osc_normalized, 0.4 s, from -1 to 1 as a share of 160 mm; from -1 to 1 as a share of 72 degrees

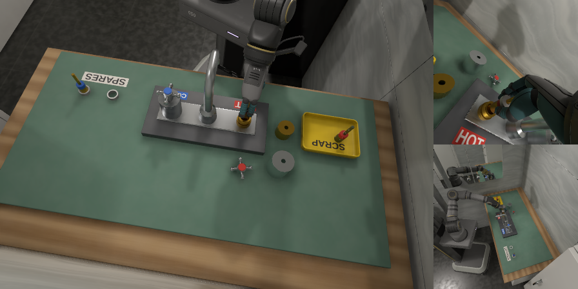R 438 296 106, 3 1 -100, 97 22 4, 13, tips 13 25 104, 20 51 106, 4 52 106. Base. Camera 752 372 616, -35 -16 -92, -53 85 5

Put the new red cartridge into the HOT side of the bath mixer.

[0.008, 0.011, -0.024, 0.000, 0.000, 0.000, 0.99, 0.000, 0.000, 0.000, 0.000, 0.000, 0.000, 0.000, 0.000, 0.000, 0.000, 0.000, 0.000]
